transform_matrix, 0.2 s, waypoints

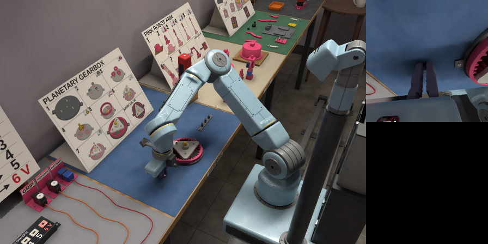R 402 242 14, 0 0 -100, 0 -100 0, 8. Base. Camera -79 922 900, 40 -67 -62, -87 -50 -1
matrix: 1.000 -0.002 -0.001 0.402 -0.002 -1.000 0.002 0.242 -0.001 -0.002 -1.000 0.014; gripper: 0.008
base: 0.000 0.000 0.000

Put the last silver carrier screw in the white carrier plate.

matrix: 1.000 -0.001 -0.001 0.402 -0.001 -1.000 0.003 0.242 -0.001 -0.003 -1.000 0.021; gripper: 0.000
